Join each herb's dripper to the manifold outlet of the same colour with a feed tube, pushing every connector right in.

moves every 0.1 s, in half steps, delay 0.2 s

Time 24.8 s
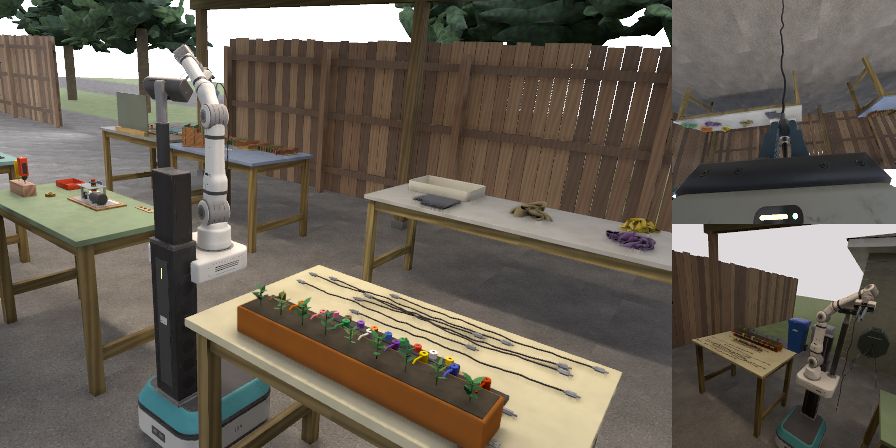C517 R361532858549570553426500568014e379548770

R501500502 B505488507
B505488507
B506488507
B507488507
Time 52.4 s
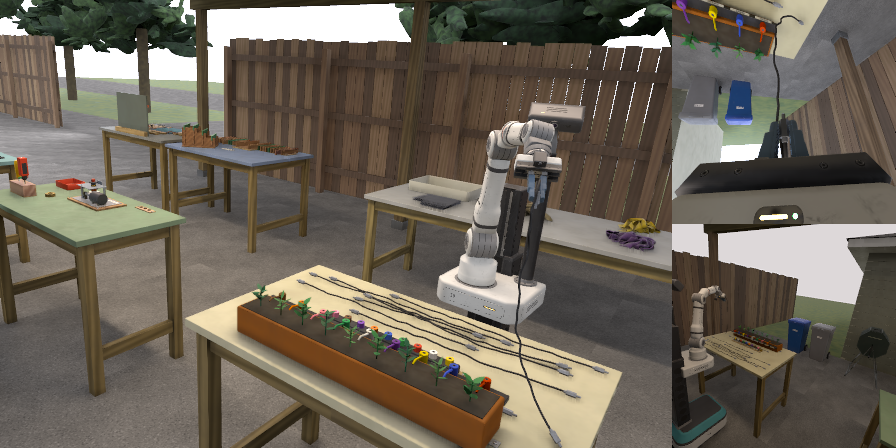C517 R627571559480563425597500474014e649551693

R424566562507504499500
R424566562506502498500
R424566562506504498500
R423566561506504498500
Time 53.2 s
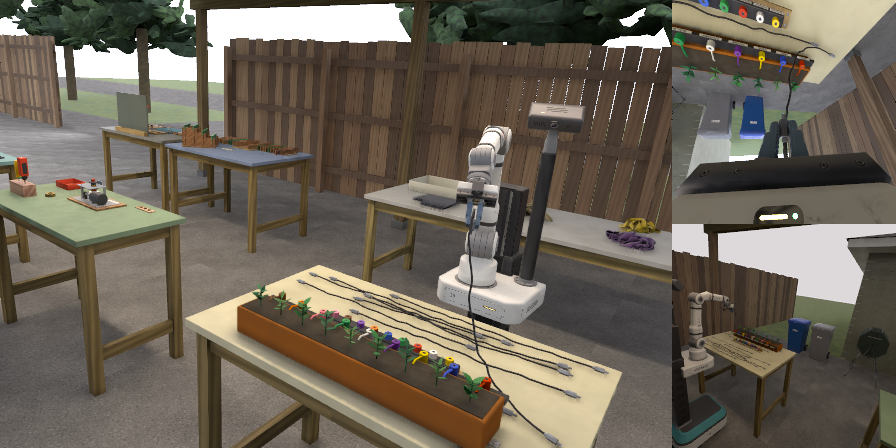C517 R596597584478570431595500470014e648549708

R420570550504506499500
R418574547504506499500
R418574547
R416572546503504500500
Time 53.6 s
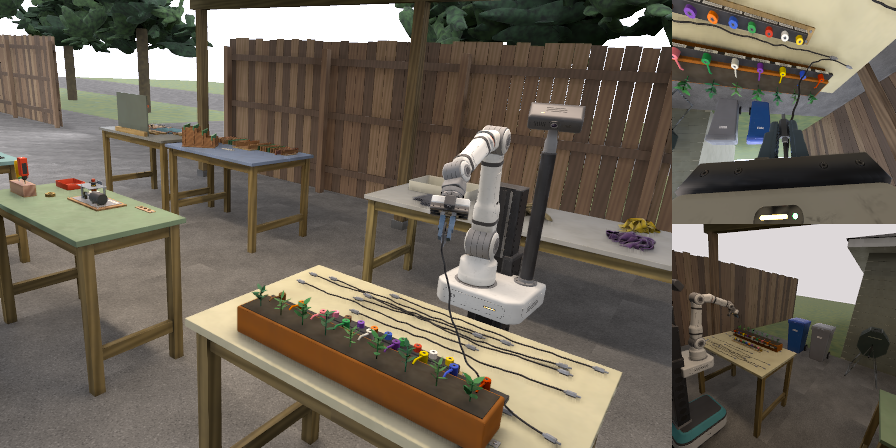C517 R580611595477571434594500467014e647549708

R417572543503506500500
R418574544504506499500
R418574544504506499500
R418572544
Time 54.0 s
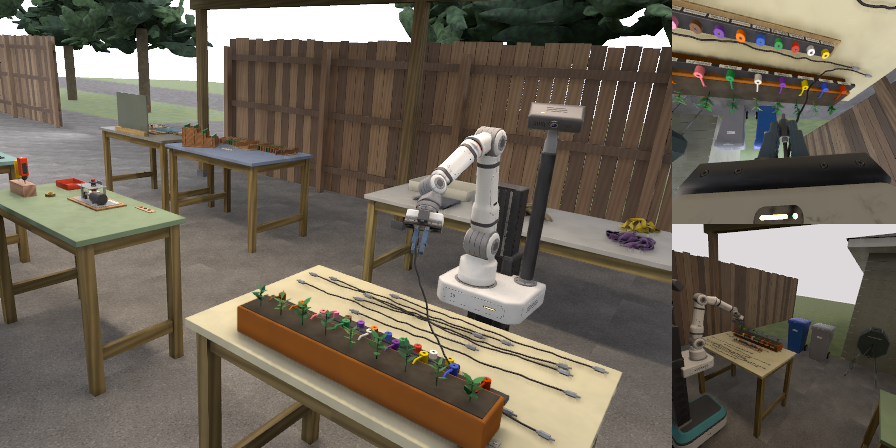C517 R564626604476573436593500464014e641549704

R418572544503504500500
R418572544503506500500
R418572544503506500500
R418574544503506500500
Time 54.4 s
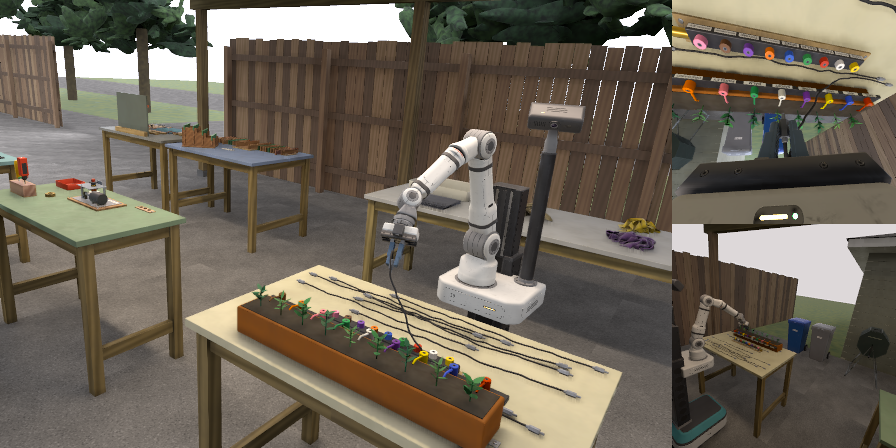C517 R547641613474574438592500461014e630552698

R420576540502504499500
R425582534502504499500
R437586524503506500500
R450586514503506500500
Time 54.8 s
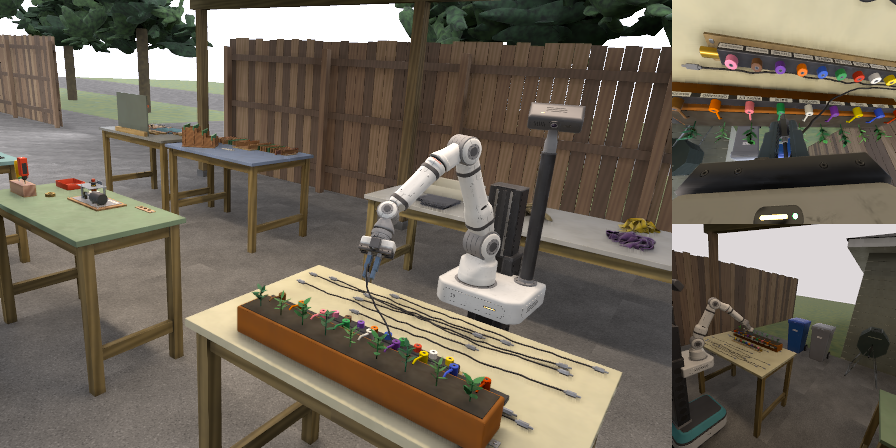C517 R531656621473575440591500459014e616557694

R464578506
R473568501502502499500
R480552498502502499500
R486538498
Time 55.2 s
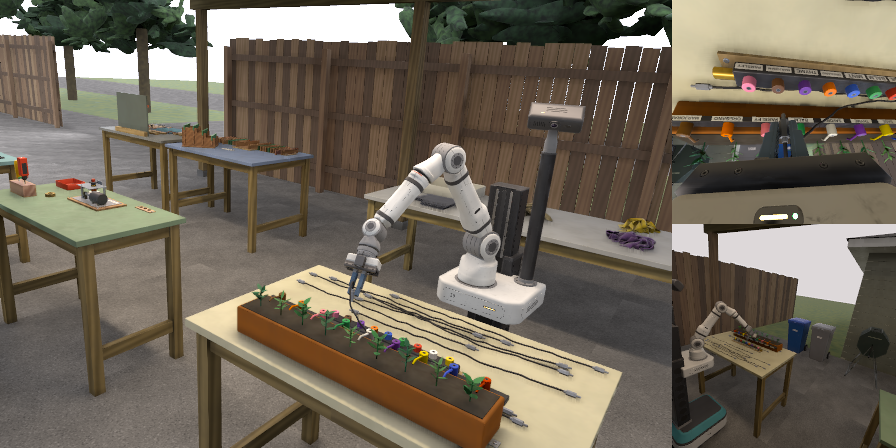C517 R522671624472576442590500456014e602565689

R493520501500502500500
R498508501
hold
hold
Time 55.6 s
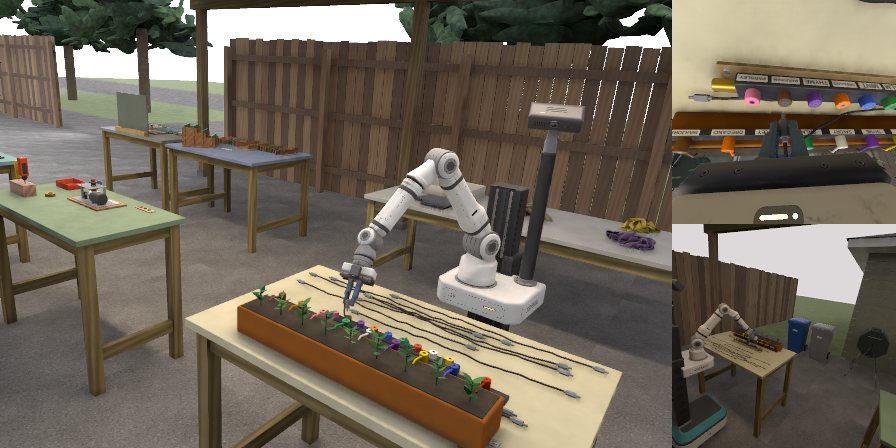C517 R519680623471577443589500455014e596569686

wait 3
R500498500
hold
hold
R503508498
R505518496
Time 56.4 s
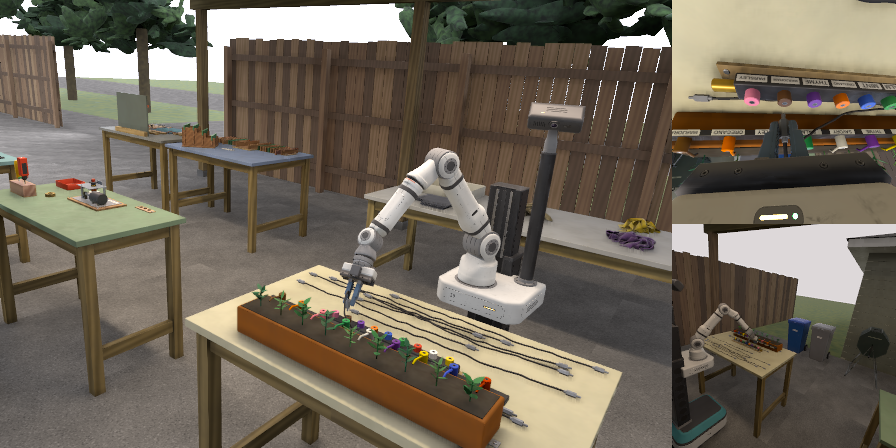C517 R519679623471577443589500455014e596569686

R505522496
R502516499
R502512499
R500512500
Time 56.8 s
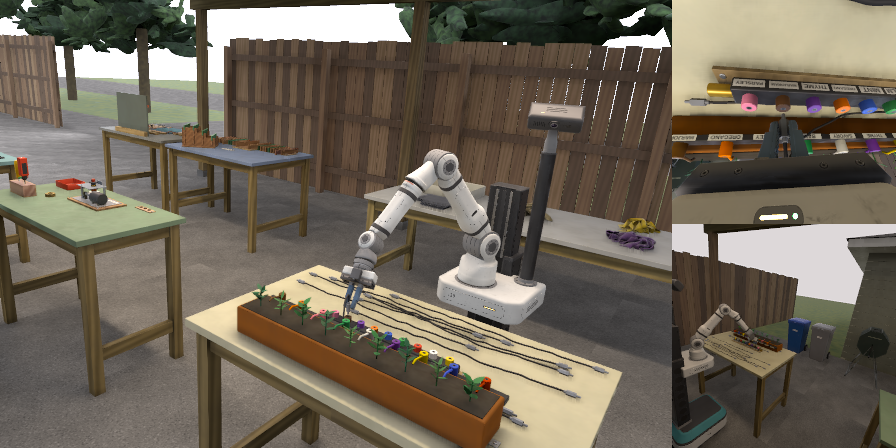C517 R520682623471577443589500455014e595570686

R500514500
R500516500
R500522500503500500500
R499528498
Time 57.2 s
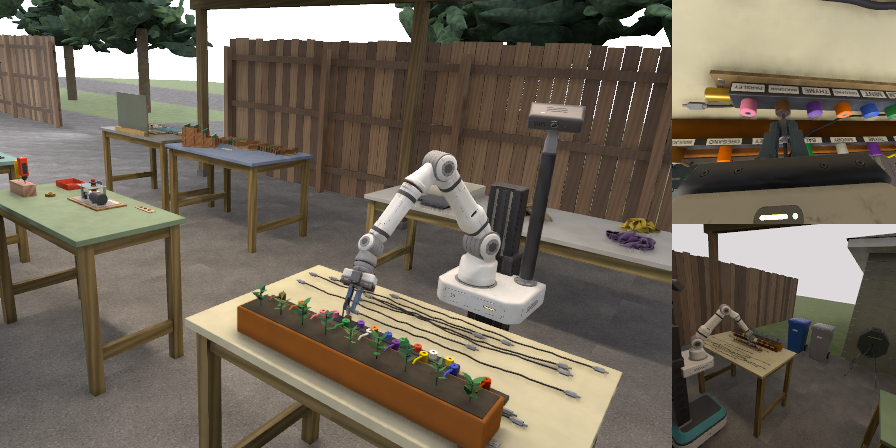C517 R520684623471577443589500455014e594571685

R499524498503500498500
R499526498
R499528498
hold
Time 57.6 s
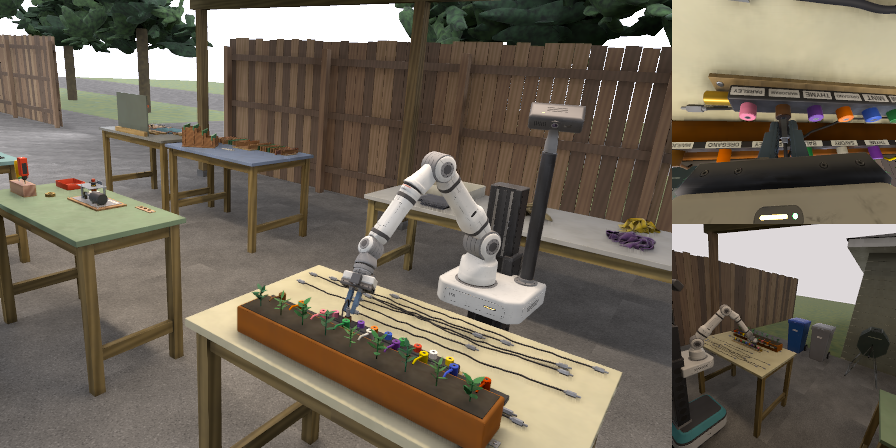C517 R520687623471577443589500455014e593572684

hold
R499508498
R500502500502502499500
R500498500
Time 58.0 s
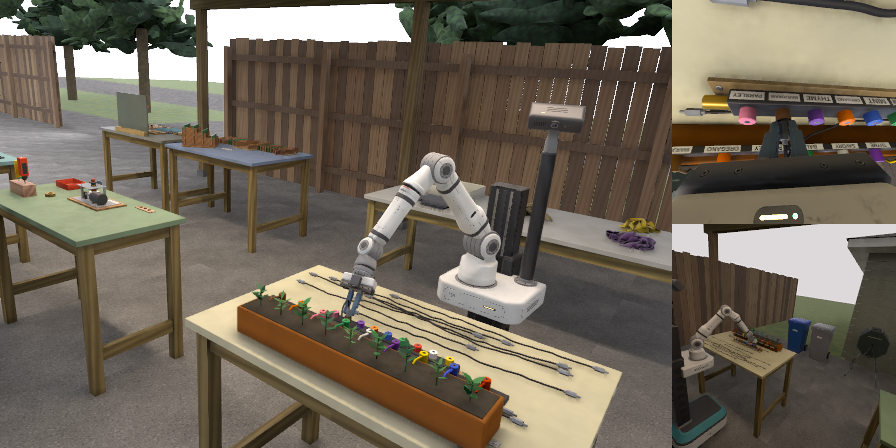C517 R520688623471577443589500455013e592573684

R500494500500500500500
hold
R500494500498500501500
hold
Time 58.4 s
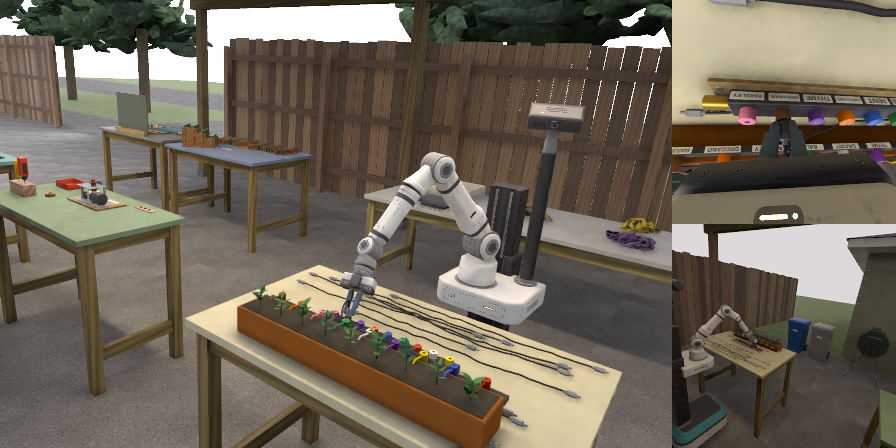C517 R520688623472578444589500455013e592573684

hold
hold
R500498500500500500500
hold
hold
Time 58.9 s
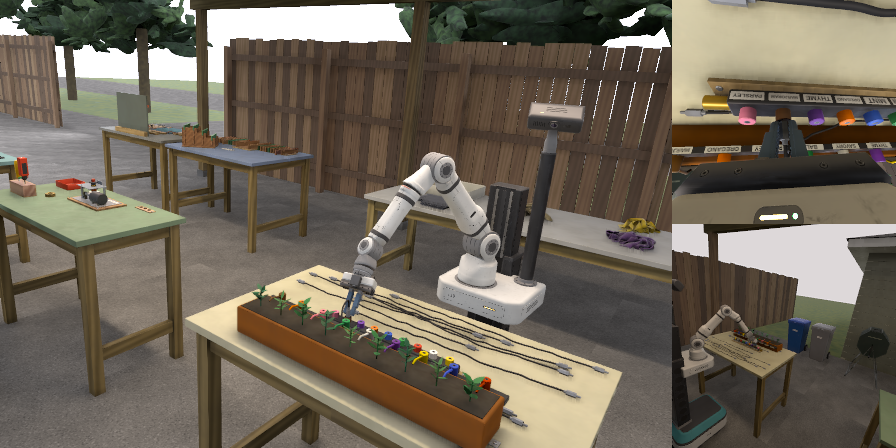C517 R520688623471577443589500455013e593573684

hold
R500500500
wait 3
R500500500500500500512
hold
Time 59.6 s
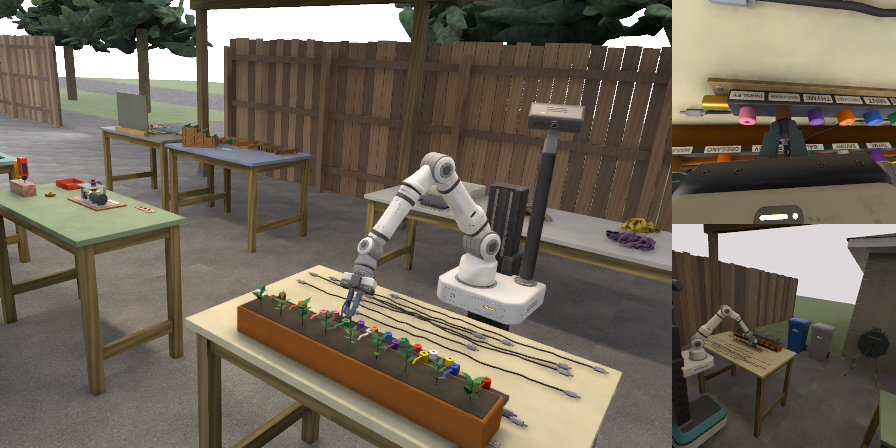C517 R520688623472577444589500455013e592573684

hold
hold
hold
hold
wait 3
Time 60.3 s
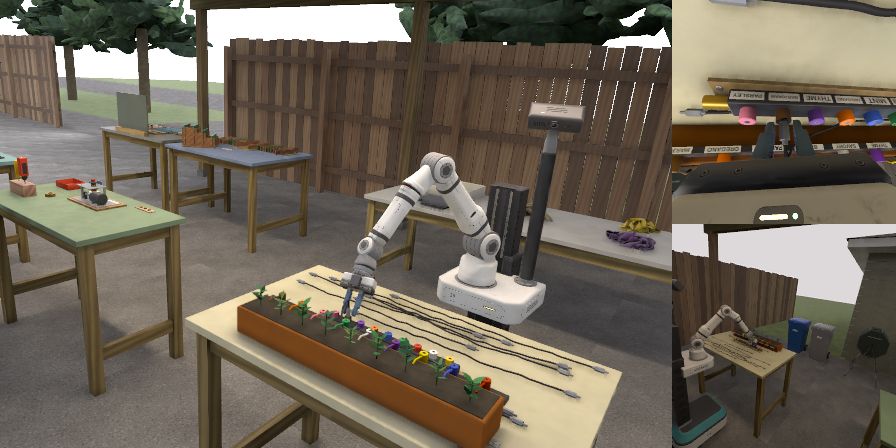C517 R520688623472577444589500455025e592573684

R498500501498500501500
hold
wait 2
R506476508500500500487
R510452515502502499500
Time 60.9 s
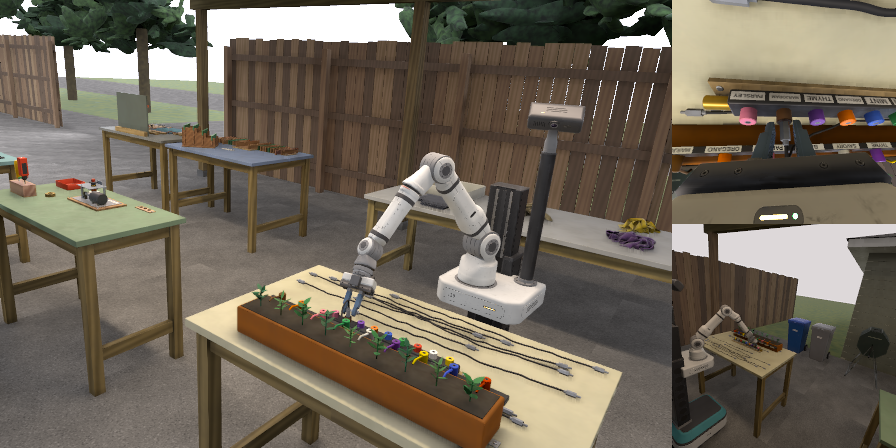C517 R520688623471577443589500455025e592573684

R514426524
R515416529503502500500
R517406535503504500500
R523400533502504499500
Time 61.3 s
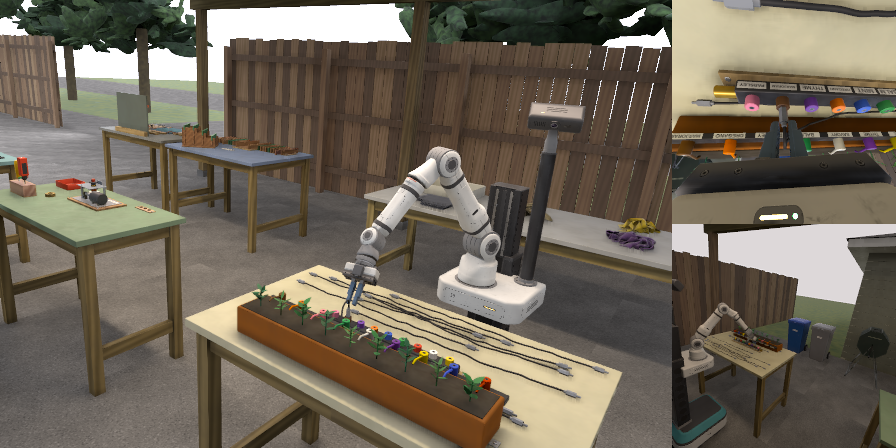C517 R522678626471577444589500454012e597568687

R541404513502504499500
R558418487503504498500
R574446455503506498500
R579472432
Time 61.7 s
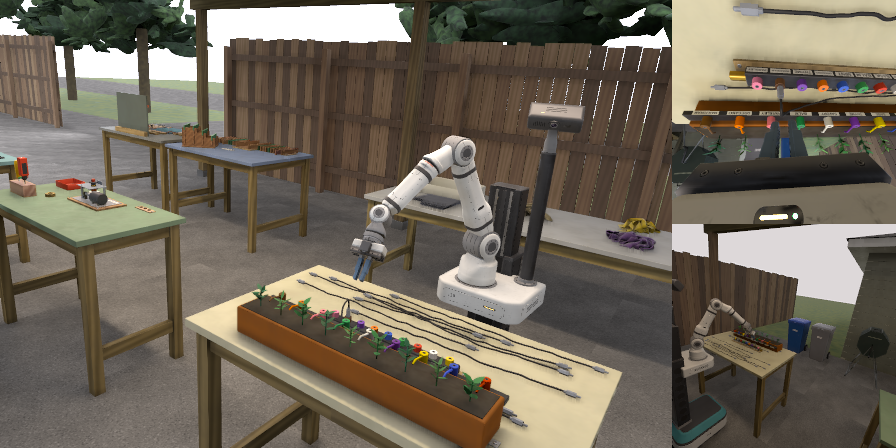C517 R528659631470578446587500451012e611558695

R581496421502504499500
R581504418503504498500
R580508417
R578512418500504497500
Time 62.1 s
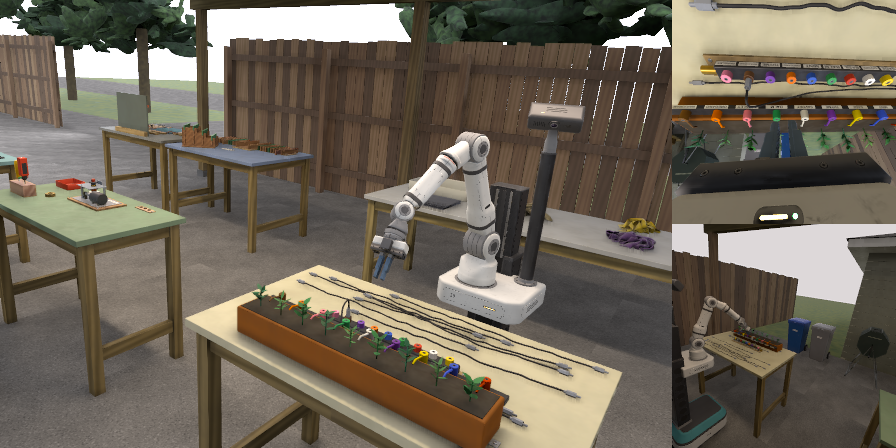C517 R544654618468580448586501448012e623554694

R578520418500504497500
R579522420502504499500
R579524420502504499500
R576526419500504497500
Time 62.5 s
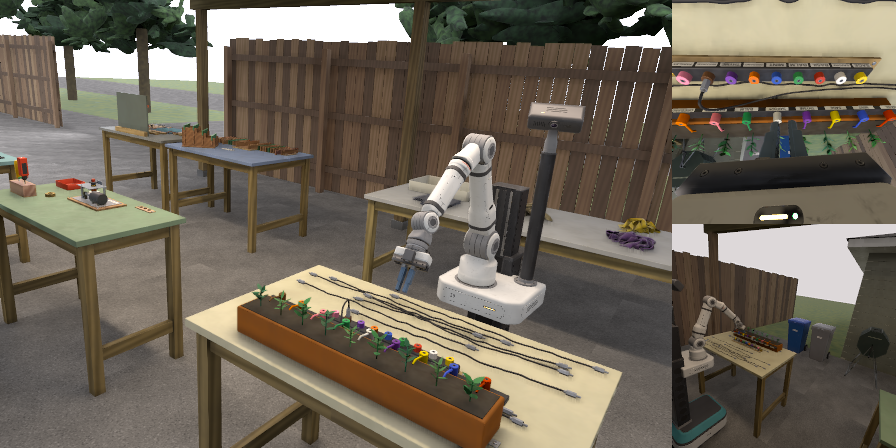C517 R559657601468581450584500446012e627555688

R576530419500504497500
R578530421502504499500
R579528420502504499500
R578528421500504497500
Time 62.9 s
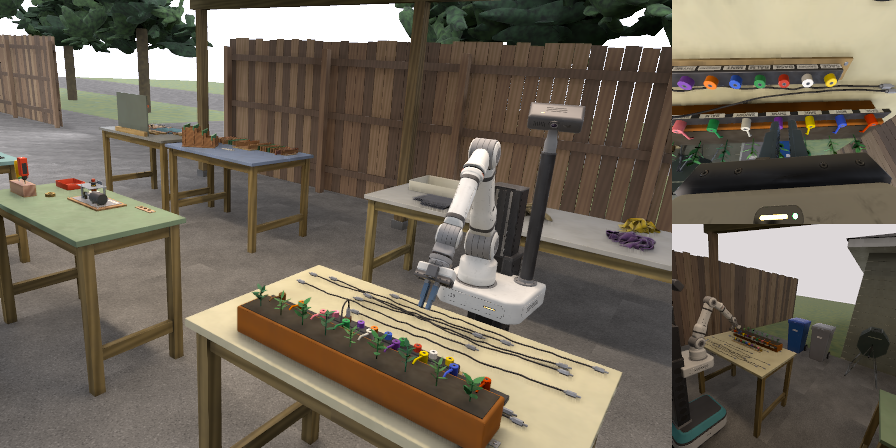C517 R573662587468582452583500444012e630557679

R578530421500504497500
R578530421502504499500
R578528421502504499500
R578528421500504497500
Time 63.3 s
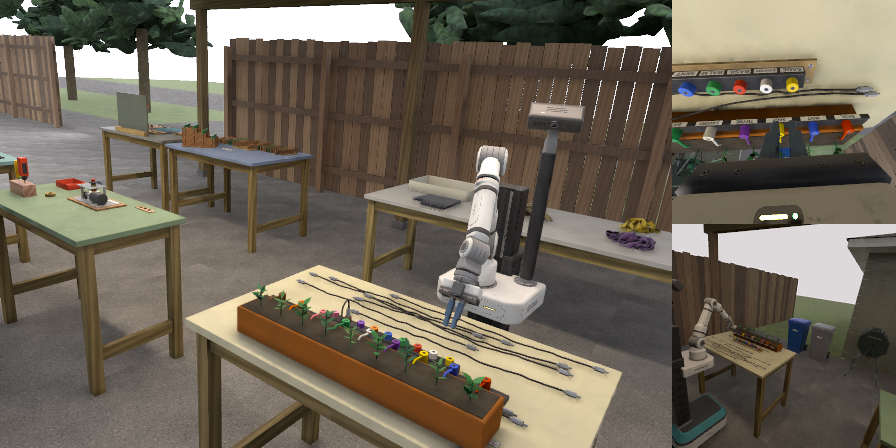C517 R588668571467583454582500442012e634562667

R578528421500504497500
R578530421
R578530421502502499500
R576530422502504499500
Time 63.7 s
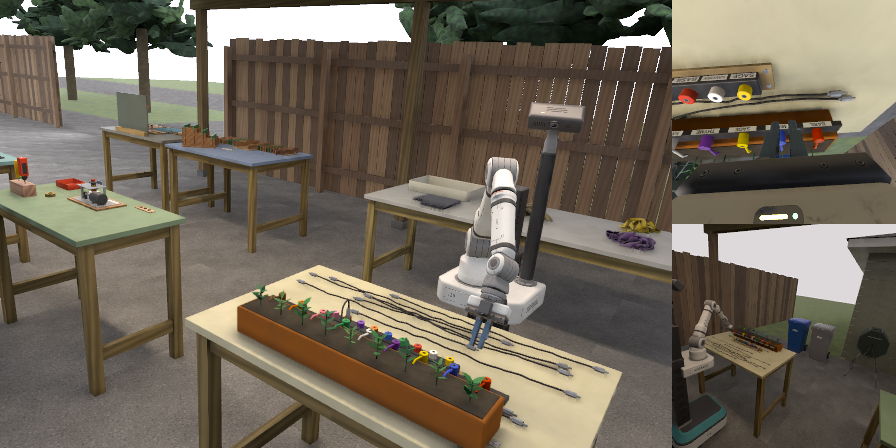C517 R606674553467584456580500440012e639569655

R578528421
R576528422500504497500
R571530421
R559536426502504499500
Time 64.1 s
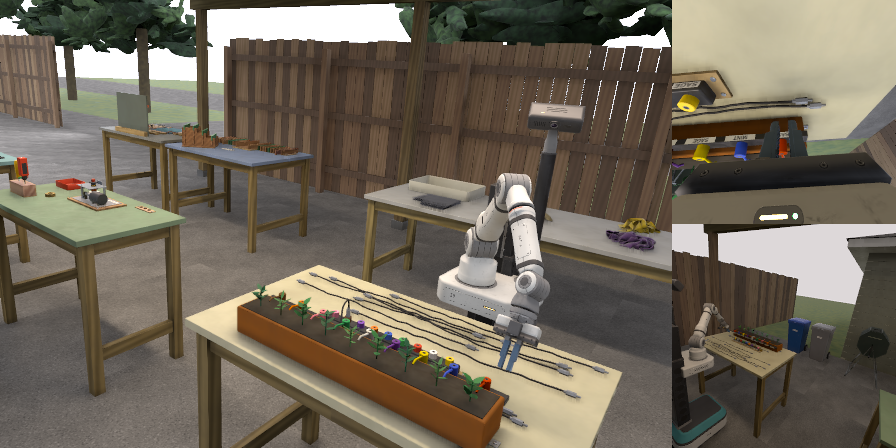C517 R621680538466584458578501438012e646579642

R533544438
R504550453500502500500
R485546468499502498500
R481538476
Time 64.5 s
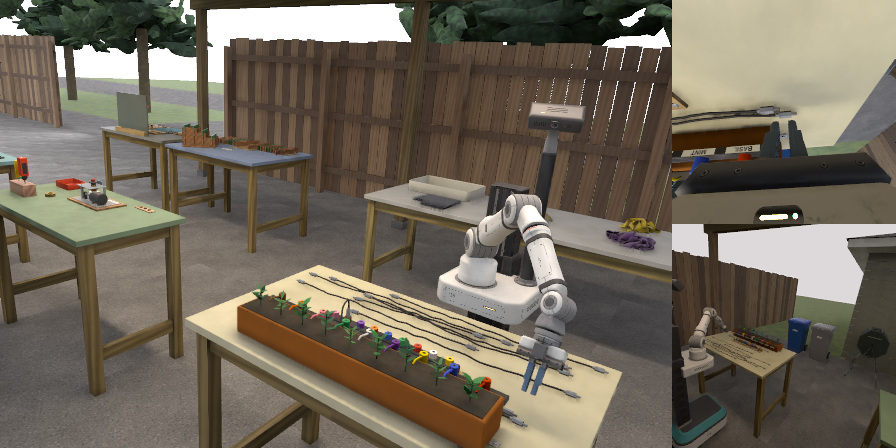C517 R631688524466585460577501436012e651593631

R489522486
R495508497500500500500
hold
hold
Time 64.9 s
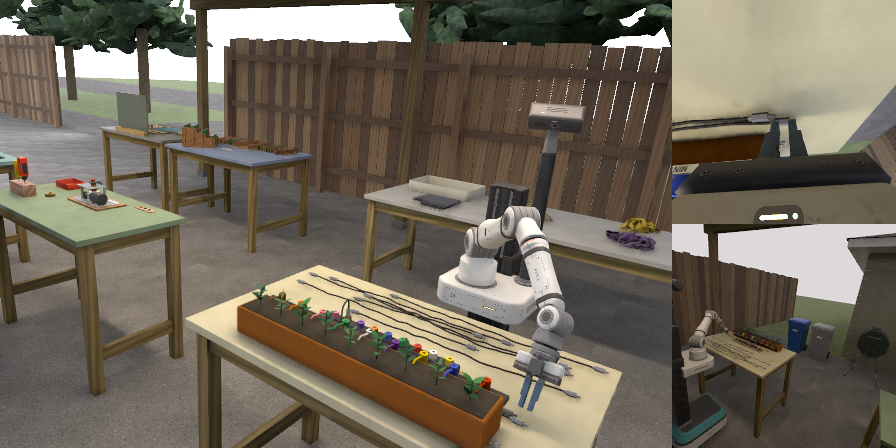C517 R628695519466585460576500435012e650601626

hold
R487502490500504500500
R472504481500508500500
R461508473500510500500
R459508471500510500500
